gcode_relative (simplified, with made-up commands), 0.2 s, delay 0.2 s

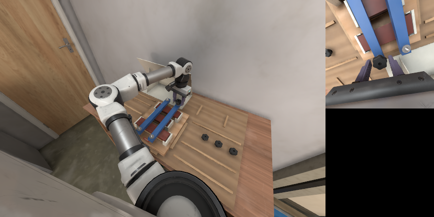R 749 92 135, 0 0 -100, 40 92 0, 48. Base. Camera 246 26 589, 66 22 -72, 32 -95 0

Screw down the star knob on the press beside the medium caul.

G91 G1 X0.0 Y0.0 Z0.0 A0.0 B0.0 C0.0 S28.0
